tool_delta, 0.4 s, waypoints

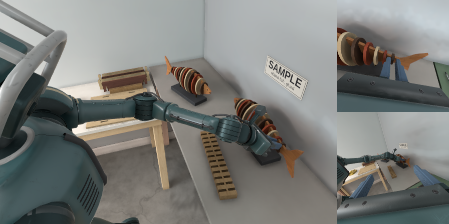R 133 365 19, 15 8 98, 99 2 -16, 110. L 306 545 518, 81 55 22, 26 0 -97, 13. Base. Camera 681, -5 60 80, 100 8 0

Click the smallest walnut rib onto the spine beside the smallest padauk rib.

R500500500 L544500408500499500500 B500500500
